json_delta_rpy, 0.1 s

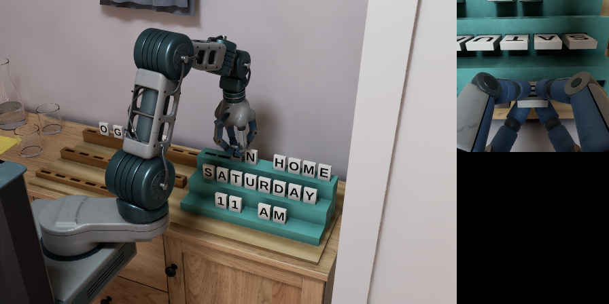R 522 -201 168, 8 0 -100, 71 70 5, 14, tips 0 -16 157, 17 0 157, 0 17 157, -18 0 157. Base. Camera -654 -722 917, 78 36 -51, 42 -91 -1

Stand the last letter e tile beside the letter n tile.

{"arm": {"grip": 0.00, "thumb": {"thumb_x": 0.0, "thumb_y": -5.9, "thumb_z": 2.3}, "index": {"index_x": 7.9, "index_y": 0.0, "index_z": 3.6}, "middle": {"middle_x": 0.0, "middle_y": 8.5, "middle_z": 4.5}, "ring": {"ring_x": -8.6, "ring_y": 0.0, "ring_z": 3.6}}}
